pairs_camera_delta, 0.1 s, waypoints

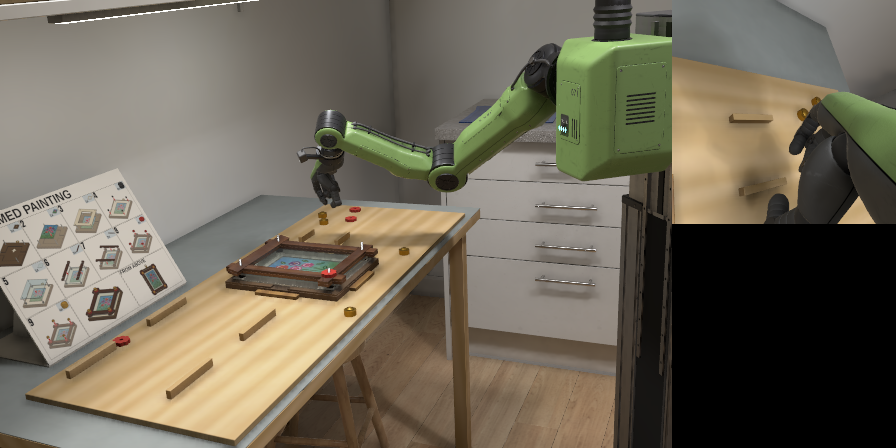R -12 -40 1912, 27 93 25, -37 -14 92, 27, tips 16 18 107, 16 76 107, 6 43 74, -10 40 66. Base. Camera 648, -7 -95 -30

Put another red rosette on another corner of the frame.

position x=+12 y=-10 z=+62 rotation rx=+2.8 ry=+16.1 rz=+5.6 grip=+1 thumb thumb_x=+0 thumb_y=+0 thumb_z=+0 index index_x=+0 index_y=+0 index_z=+0 middle middle_x=+0 middle_y=+0 middle_z=-1 ring ring_x=+0 ring_y=+0 ring_z=+0 | base forward=+0 left=+0 turn_left=-0.1
